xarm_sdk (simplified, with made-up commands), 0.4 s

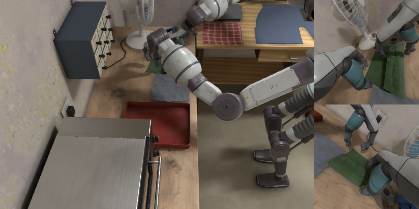R 727 -227 865, 2 0 -100, 100 1 2, 65, tips 21 15 153, 29 101 155, 6 101 154. L 825 -122 892, -2 -4 -100, -55 83 -2, 51, tips 22 -22 153, 30 -93 155, 6 -94 154. Base. Camera 677 1075 1855, 8 -67 -74, -100 -7 -4
right.set_servo_cartesian([726.7, -227.4, 864.9, 179.0, -0.1, 90.8])
right.set_gripper_position(467)
right.move_thumb(21.2, 14.9, 153.2)
right.move_index(29.3, 100.7, 154.6)
right.move_middle(5.7, 100.7, 154.3)
left.set_servo_cartesian([824.9, -121.9, 892.5, -179.0, -2.2, -146.4])
left.set_gripper_position(366)
left.move_thumb(21.6, -22.0, 153.2)
left.move_index(29.7, -93.3, 154.6)
left.move_middle(5.7, -94.1, 154.3)
base.move(0.0, 0.0, 0.0)

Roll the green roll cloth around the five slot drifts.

right.set_servo_cartesian([712.9, -254.1, 889.1, 176.9, -3.0, 97.4])
right.set_gripper_position(470)
right.move_thumb(21.4, 14.3, 153.2)
right.move_index(29.3, 100.9, 154.6)
right.move_middle(5.8, 100.5, 154.3)
left.set_servo_cartesian([837.2, -130.7, 890.5, -179.4, -0.7, -160.1])
left.move_thumb(21.7, -21.9, 153.2)
left.move_index(29.8, -92.6, 154.6)
left.move_middle(5.7, -94.3, 154.3)
base.move(0.1, 0.0, 0.0)
